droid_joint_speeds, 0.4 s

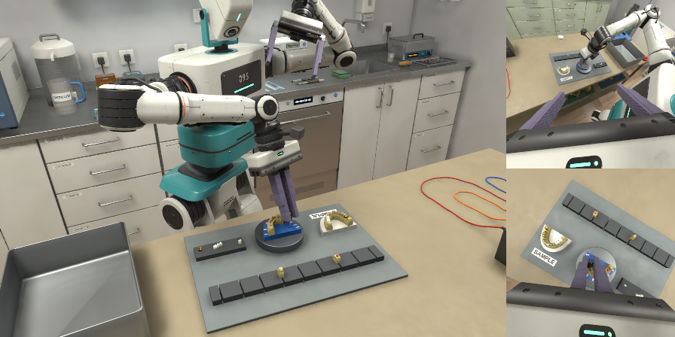R joints 118 56 -118 126 -100 75 84, 451 -255 78, 34 -9 -94, -26 -97 0, 14. L joints 89 44 -29 132 -64 89 49, 280 57 347, 20 -71 -68, -79 -53 31, 128. Torso joints 355. Camera 812 -907 594, -51 72 -46, 83 56 -4

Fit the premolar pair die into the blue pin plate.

[-0.03, 0.00, -0.01, 0.02, -0.04, -0.02, 0.03, 0.93, 0.00, 0.00, 0.00, 0.00, 0.00, 0.00, 0.00, 0.00, 0.000]
